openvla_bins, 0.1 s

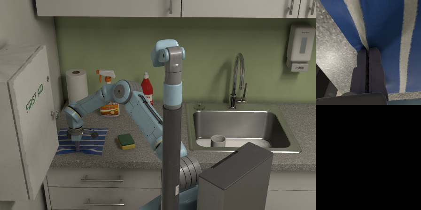R -379 206 1876, 0 90 43, 0 -43 90, 2. Base. Camera 1957, 0 -89 -45

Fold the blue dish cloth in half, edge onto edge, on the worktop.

128 128 128 128 128 128 0 128 128 128
